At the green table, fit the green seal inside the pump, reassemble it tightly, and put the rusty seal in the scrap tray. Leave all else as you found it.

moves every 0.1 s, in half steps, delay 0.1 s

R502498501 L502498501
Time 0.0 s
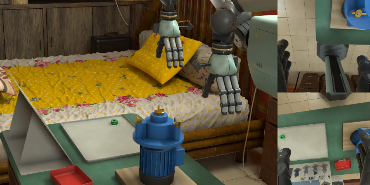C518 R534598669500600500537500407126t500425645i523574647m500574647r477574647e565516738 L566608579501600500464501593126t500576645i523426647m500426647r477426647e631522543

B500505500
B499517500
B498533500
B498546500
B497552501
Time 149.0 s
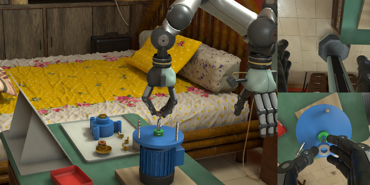C518 R525624600500600500600500507020t500482645i523513645m500519647r477511645e557535667 L583608540501600500464500593126t500576645i523426647m500426647r477426647e650523508

R502518504t500506498i500499500m500491497
R502520504t500503500i500502501m500492498r500501501
R501520503t500501500r500502501
R501520503t500501500i500503501m500493498r500503501
R502524501m500494498
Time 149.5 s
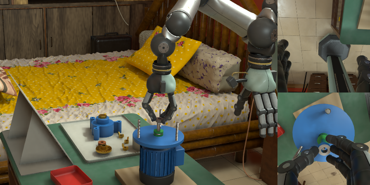C518 R525629600500600500600500507020t500481645i523513646m500519648r477511646e556538667 L583608540501600500464500593126t500576645i523426647m500426647r477426647e650523508

R503530502t500501499r500502500
R503532502
R503528502i500501500m500496499r500501500
R502516501t500504499
Rt500507498i500499500m500495499r500499500
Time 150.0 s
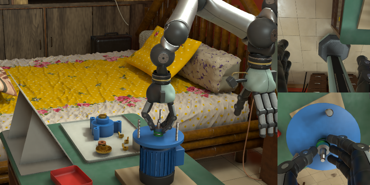C518 R525637600500600500600500507021t500479645i523515646m500518647r477513646e553542667 L583608540501600500464501593126t500576645i523426647m500426647r477426647e650523508

Rt500509497i500497499m500493498r500497499
Rt500509497
Rt500507498i500499499m500495498r500499499
Rt500502499i500501500m500498499r500501500
Rt500499500i500502501m500500501r500502501
Rt500498500i500503501m500501500r500503501
hold
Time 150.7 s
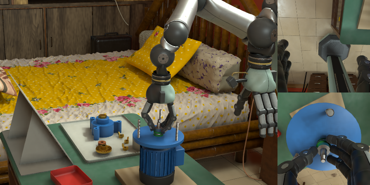C518 R525637600500600500600500507022t500479645i523514646m500519647r477513646e553543667 L583608540501600500464501593126t500576645i523426647m500426647r477426647e650523508

Rt500499500i500503500m500501500r500503500
Rt500497500i500504500m500504500r500504500
Rt500493500i500508500m500508500r500509500
Rt500490500i500511501m500510500r500513501
Rt500489500i500513501m500510500r500515501
Rt500488500i500513501m500510500r500514501
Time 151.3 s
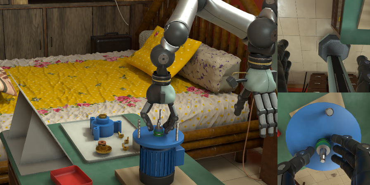C518 R525637600500600500600500507038t500471645i523524646m500527647r477524647e553543667 L583608540501600500464501593126t500576645i523426647m500426647r477426647e650523508

Rt500488500i500513500m500511500r500513500
Rt500488500i500513500m500511500r500512500
Rt500487500i500513500m500512500r500512500
Rt500487500i500512500m500512500r500512500
Rt500487500i500512500m500512500r500512500
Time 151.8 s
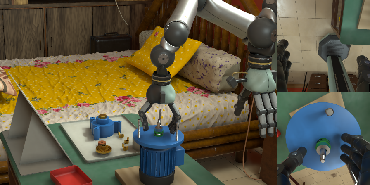C518 R525637600500600500600500507070t500455645i523543647m500543647r477542647e553543667 L583608540501600500464500593126t500576645i523426647m500426647r477426647e650523508

Rt500487499i500512499m500512499r500512499
Ri500509499m500509499r500510499
hold
Rt500498500i500503500m500503500r500503500
hold
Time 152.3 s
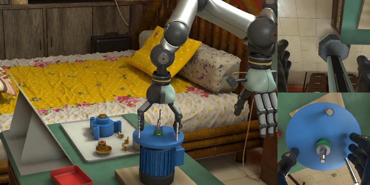C518 R525637600500600500600500507097t500442645i523556646m500556646r477557646e553543667 L583608540501600500464500593126t500576645i523426647m500426647r477426647e650523508

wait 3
R502496501
R502478501
R501456503
R501436503
R500430507
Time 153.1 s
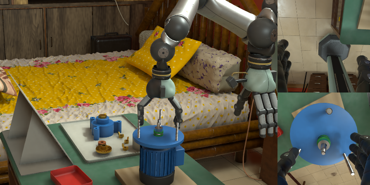C518 R525631600500600500600500507099t500441645i523558646m500558647r477558647e554540667 L583608540501600500464501593126t500576645i523426647m500426647r477426647e650523508

R489444519500498500500
R473468535500496500500e508482509
R454488556501494498500e502490520
R441498574500490500500
R434512587500488500500
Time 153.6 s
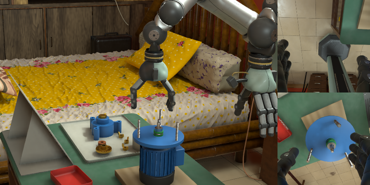C518 R517621609501600500599500511099t500441645i523558646m500558647r477558647e557534671 L584608540501600500464500593126t500576645i523426647m500426647r477426647e650523508

R429524591502488501500
R433546588502488501500
R439566578500488500500
R446580570500488500500e471560522
R450586566502488501500e469574521
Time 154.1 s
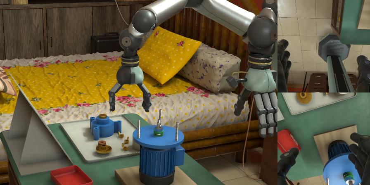C518 R499633631501600500597499522099t500441645i523558646m500558647r477558647e553540681 L583608540501600500464501593126t500576645i523426647m500426647r477426647e650523508

R452588563501488503500e471576518
R452588563499488502500e473576510
R451588564500488500500e476584502
R452586563502488501500e481582493
R455586557501488503500e485580487
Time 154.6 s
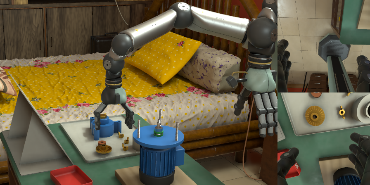C518 R484658649501600500594499533099t500441645i523558646m500558647r477558647e546560685 L583607540501600500464501593126t500576645i523426647m500426647r477426647e650523508

R460578549501490503500e488574481
R476562534501494503500e493564480
R489544519500496500500
R498520508
hold
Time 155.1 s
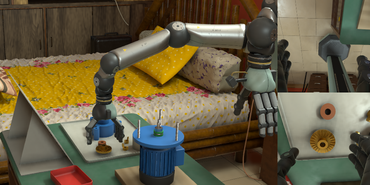C518 R476676658501600500592499540099t500441645i523558646m500558647r477558647e543578682 L583607540501600500464501593126t500576645i523426647m500426647r477426647e650523508

R503498499501500503500
hold
hold
R503506499t500504500i500498500m500498500r500498500
R503516499t500507500i500494500m500495500r500495500
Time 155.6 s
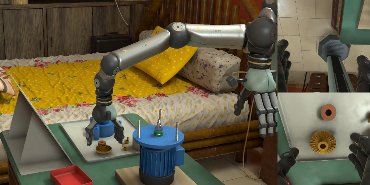C518 R476676658500600500592500540099t500441645i523558646m500558647r477558647e543578682 L583608540501600500464501593126t500576645i523426647m500426647r477426647e650523508

R503526499t500510500i500491500m500491500r500492500
R503530499t500510500i500489500m500489500r500490500e502540480
R503528499i500489500m500489500r500489500e502536480
R503520502t500505500i500489500m500489500r500488500e502522485
Rt500505500i500488500m500488500r500488500e500510488
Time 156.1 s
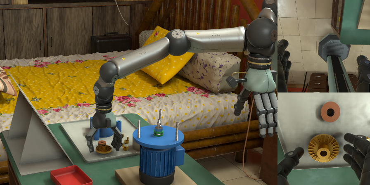C518 R476684658500600500592500540075t500452645i523545646m500545646r477545647e543585679 L583608540501600500464501593126t500576645i523426647m500426647r477426647e650523508

R506500501t500506500i500488500m500488500r500488500
Rt500508500i500488500m500488500r500488500
Rt500508500i500495500m500495500r500495500
Rt500510500i500495500m500501500r500495500
Rt500502500i500499500m500498500r500499500
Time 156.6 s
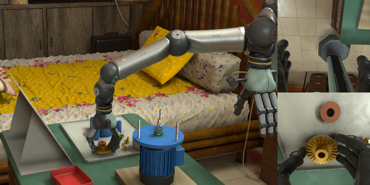C518 R476684658500600500592500540055t500459645i523530647m500532647r477531647e543585679 L583607540501600500464501593126t500576645i523426647m500426647r477426647e650523508

Rt500507499i500496499m500493499r500496499
Rt500511498i500494499m500488498r500494499
R504486500t500514497i500493498m500488497r500493498
R504476500t500516497i500492499m500486498r500492499
R502466501t500516497m500484497r500492499
R503464502
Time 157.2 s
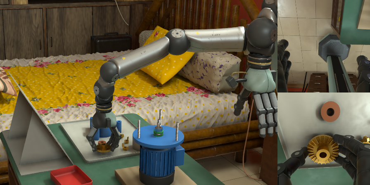C518 R476682658500600500592500540052t500463645i523525645m500533647r477526646e543584680 L583608540501600500464501593126t500576645i523426647m500426647r477426647e650523508

R504476500
R504490500
hold
hold
R506474497
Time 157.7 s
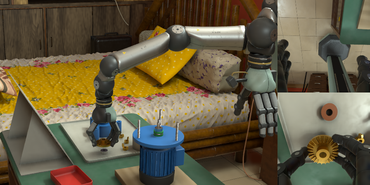C518 R476678658500600500592500540052t500463645i523524646m500532647r477525646e543581681 L583608540501600500464501593126t500576645i523426647m500426647r477426647e650523508

R512448491500502500500
R523422476500506500500
R538408462500508500500
R550400446500510500500e510434515
R557404438498512499500e512428503
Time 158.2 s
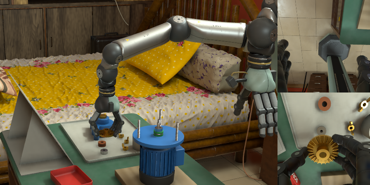C518 R480663653500600500593500537052t500463645i523524646m500532647r477525646e544571686 L583608540501600500464501593126t500576645i523426647m500426647r477426647e650523508

R561404431498514499500e514424487
R561402431500514500500e517426478
R560406433500512500500e521428471
R558408432498512499500e525426464
R563416428499514497500e527432458
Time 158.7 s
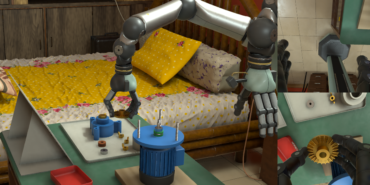C518 R496637635499600500597501525052t500463645i523524646m500532647r477525646e549550685 L583608540501600500464501593126t500576645i523426647m500426647r477426647e650523508

R569426420500514500500e528438452
R577448411500514500500e524458451
R581470408498514499500e519472447
R574486416498512499500e517478447
R561494431500510500500e511488453
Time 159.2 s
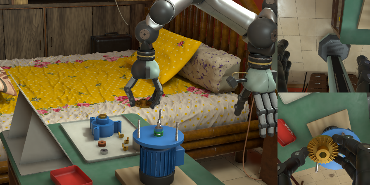C518 R515621613500600500599500512052t500463645i523524646m500532647r477525646e556535674 L583608540501600500464501593126t500576645i523426647m500426647r477426647e650523508

R547504451
R532510468498504499500
R514506487
hold
hold
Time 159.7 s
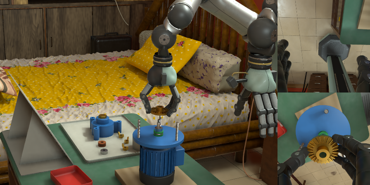C518 R526623600500600500600500507052t500463645i523524646m500532647r477525646e558535667 L583608540501600500464500593126t500576645i523426647m500426647r477426647e650523508

hold
hold
R502498501
hold
R501498503
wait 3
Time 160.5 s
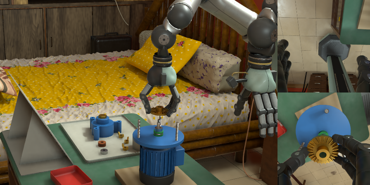C518 R525623600500600500600500507052t500463645i523524646m500532647r477525646e557535667 L583608540501600500464500593126t500576645i523426647m500426647r477426647e650523508

R502502501
R502506501
R502512504
R502518504
R502522504
R502522501
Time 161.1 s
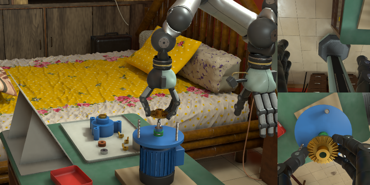C518 R525626600500600500600500507052t500463645i523524646m500532647r477525646e556536667 L583608540501600500464500593126t500576645i523426647m500426647r477426647e650523508

R502524501
R503528502
R502532504
R501532503
R502520501
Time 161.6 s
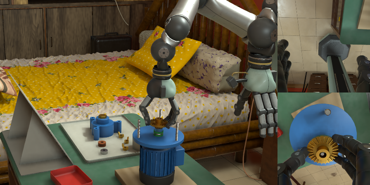C518 R525634600500600500600500507052t500463645i523524646m500532647r477525646e554540667 L583608540501600500464500593126t500576645i523426647m500426647r477426647e650523508

hold
R503502502
hold
Rt500512498i500497499m500488498r500495499
Rt500504500i500499500m500496500r500498500
Rt500499500i500501500m500501500r500501500
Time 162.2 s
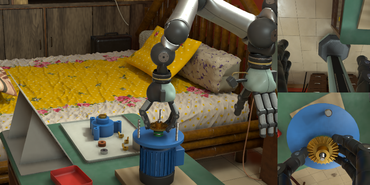C518 R525636600500600500600500507052t500463645i523524646m500532647r477525646e553542667 L583608540501600500464500593126t500576645i523426647m500426647r477426647e650523508

hold
Ri500501500m500501500r500501500
Rt500499500i500501500m500501500r500501500
Rt500498500i500504500m500503500r500503500
Rt500493500i500511500m500506500r500510500
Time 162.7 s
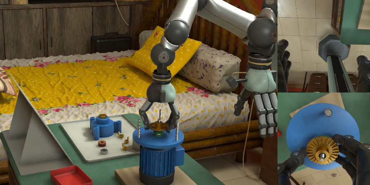C518 R525636600500600500600500507056t500460645i523525646m500534647r477526646e553542667 L583608540501600500464500593126t500576645i523426647m500426647r477426647e650523508

Rt500489500i500516501m500509500r500516500
Ri500516501m500509500r500516500
Rt500495500i500511500
Rt500499500
R501496503t500502500
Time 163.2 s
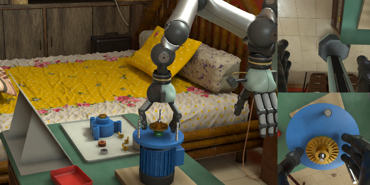C518 R526636600500600500600500507076t500451645i523543647m500544647r477543647e553542667 L583608540501600500464501593126t500576645i523426647m500426647r477426647e650523508

R501478503
R502454501t500502500
R501436503t500502500
R499434506e521464496
R485450522500498500500
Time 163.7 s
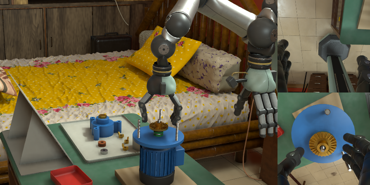C518 R525628600500600500600500507075t500452645i523545646m500545647r477545647e555538668 L583608540501600500464501593126t500576645i523426647m500426647r477426647e650523508

R469472542500496500500
R450490563500492500500
R435500580500490500500
R427516590501488498500
R429532591500488500500
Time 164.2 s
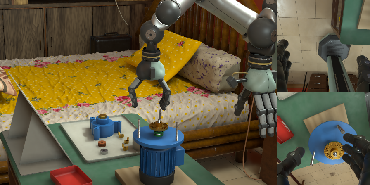C518 R515621613500600500599500512074t500453645i523545646m500545647r477545647e557534674 L583608540501600500464500593126t500576645i523426647m500426647r477426647e650523508

R437554581502488501500
R442574573502488501500
R448588567502486501500e468568519
R451592562501488503500e467578520
R452596563499488502500e469584517
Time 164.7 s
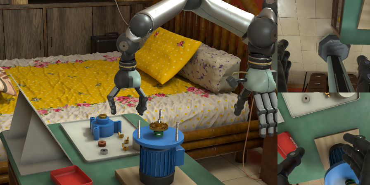C518 R497638633501600500597499524074t500453645i523545646m500545647r477545647e551545682 L583608540501600500464500593126t500576645i523426647m500426647r477426647e650523508

R453592561499488502500e474580508
R453592561502488501500e478586499
R454592559502488501500e482586492
R457588554499490502500e488580481
R462580545499490502500e492578474
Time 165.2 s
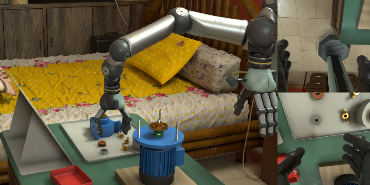C518 R483664650501600500594499535074t500453645i523545646m500545647r477545647e545567685 L583607540501600500464501593126t500576645i523426647m500426647r477426647e650523508

R477564533e493566475
R489546519501496503500e498552480
R497520505e501528487
R502506501e502512489
hold
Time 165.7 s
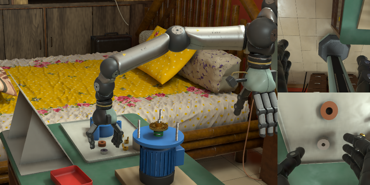C518 R476680657500600500592500540074t500453645i523545646m500545647r477545647e543582681 L583608540501600500464501593126t500576645i523426647m500426647r477426647e650523508

hold
hold
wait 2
R506496501
hold
hold
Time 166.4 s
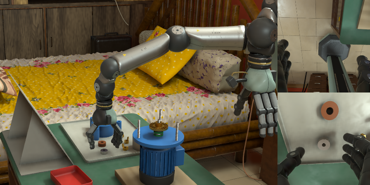C518 R476680657500600500592500540074t500453645i523545646m500545647r477545647e543581681 L583608540501600500464501593126t500576645i523426647m500426647r477426647e650523508

hold
R502506501t500503500i500496500m500497499r500496500
R500512500t500507500i500493500m500494499r500493500
R502518501t500510500i500490500m500491500r500490500
R502522501t500512500i500489500m500489500r500489500
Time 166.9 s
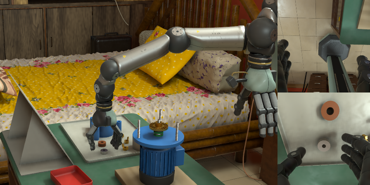C518 R476682657500600500592500540067t500457645i523541646m500541646r477541647e543583680 L583608540501600500464501593126t500576645i523426647m500426647r477426647e650523508

R502520501t500512500i500488500m500488500r500488500
R503512499500500500500t500512500i500488500m500488500r500488500
R504506500t500512500i500488500m500488500r500488500
R504500500t500512500i500489500m500488500r500489500
Rt500505499i500498500m500498500r500498500
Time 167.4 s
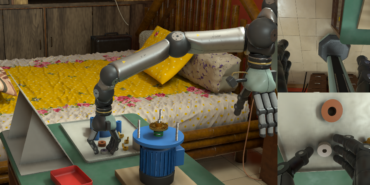C518 R476686657500600500592500540034t500473645i523524647m500524647r477524647e544586678 L583608540501600500464501593126t500576645i523426647m500426647r477426647e650523508

Rt500513496i500494498m500494498r500493498
Rt500520493i500489497m500490497r500489497
Rt500520492i500488497m500488497r500488497
Rt500516494m500487497
R504496500i500495499m500483495r500494499
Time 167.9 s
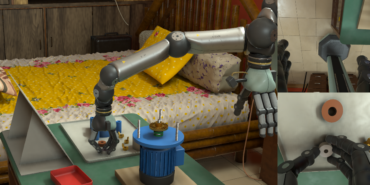C518 R476686657500600500592500540020t500485642i523511644m500523647r477511644e544586678 L583608540501600500464501593126t500576645i523426647m500426647r477426647e650523508

R504488500t500511496m500481494r500497499
R503476502t500507498i500500501m500485496r500500501
R503468502t500504499i500502501m500486496r500503501
R504468500t500501501i500504502m500488497r500504502
R504478500t500500501i500505502m500490498r500505502
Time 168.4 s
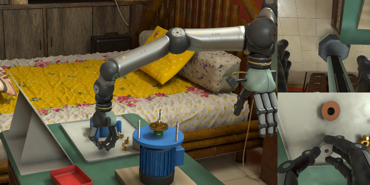C518 R476681657500600500592500540021t500485643i523509644m500523648r477509644e543583680 L583608540501600500464501593126t500576645i523426647m500426647r477426647e650523508

Rt500499501
R503498502i500504501m500492498r500504501
Rt500500499m500494498
R504494500t500501499
R505478499t500501499i500502500r500502500
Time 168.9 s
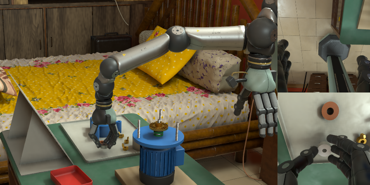C518 R476679657500600500592500540023t500480645i523515646m500520647r477515646e543582680 L583608540501600500464501593126t500576645i523426647m500426647r477426647e650523508

R510456494m500496499
R520432481500496500500t500504499i500499500m500495499r500499500
R532416468500492500500t500508497i500497499m500493498r500497499
R544408456500490500500t500511496i500496499m500492497r500495499
R553408445499488497500t500510497r500497499
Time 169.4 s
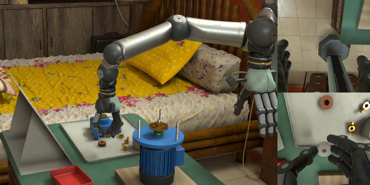C518 R480664652499600500590501544022t500481644i523514646m500520647r477514646e544572685 L583608540501600500464501593126t500576645i523426647m500426647r477426647e650523508

R554410439499486497500t500507498i500499500r500499500e511440493
R555410437501486498500t500504499m500492498r500501500e517432487
R557410438500486500500t500501500i500502501m500492498r500502501e518424476
R556410440500486500500m500493498e522426474
R556414440499486497500t500501500i500502501r500502501e524432466
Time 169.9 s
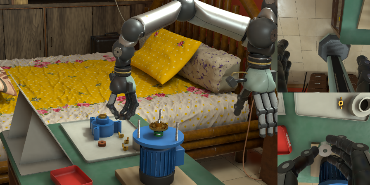C518 R495639636499600500584501555022t500482645i523513646m500521647r477513646e548553686 L583607540501600500464501593126t500576645i523426647m500426647r477426647e650523508

R559418435499486497500t500501500m500495499e525440461
R564432429500486500500t500501500i500502500r500502500e527444458
R571450421500486500500e524454454
R576470417500486500500t500501499m500496499e515472453
R575486414498486499500e509488452
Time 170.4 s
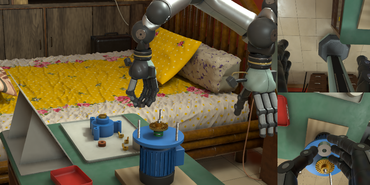C518 R512622617500600500576500566023t500480645i523516646m500521647r477515646e555537678 L583607540501600500464501593126t500576645i523426647m500426647r477426647e650523508

R565496427499488497500
R555500441499490497500t500503499m500495499
R539504460498494499500t500506498i500498499m500494498r500498499
R527508474499496502500t500509497i500497499m500492498r500497499
R514506487500498500500
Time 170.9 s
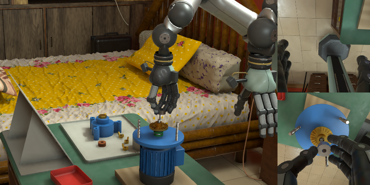C518 R527622600500600500569500572022t500480645i523515646m500520647r477515646e557535668 L583608540501600500464500593126t500576645i523426647m500426647r477426647e650523508

R506502497498498499500t500507498
Rt500505498m500492497
Rt500503499i500501500m500493497r500501500
Rt500502500m500494498r500501501
Rt500501500i500502501r500502501
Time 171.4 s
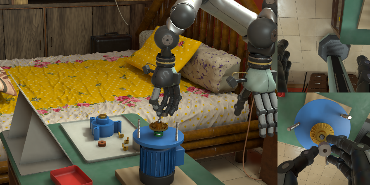C518 R528623599500600500568500573022t500481644i523514645m500521647r477513645e557535667 L583608540501600500464501593126t500576645i523426647m500426647r477426647e650523508

R501498503t500503499i500501500m500493498
R500498504
Rt500503499m500494498
hold
hold
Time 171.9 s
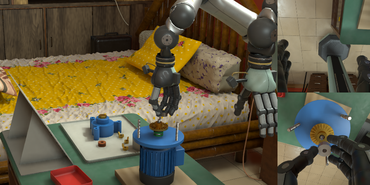C518 R528623599500600500568500573022t500481645i523515645m500521647r477515646e557535667 L583608540501600500464500593126t500576645i523426647m500426647r477426647e650523508

R494504506t500504499m500493498r500499500
R488508509i500499500
R488510509
R492508507
R497508505i500500501m500494499
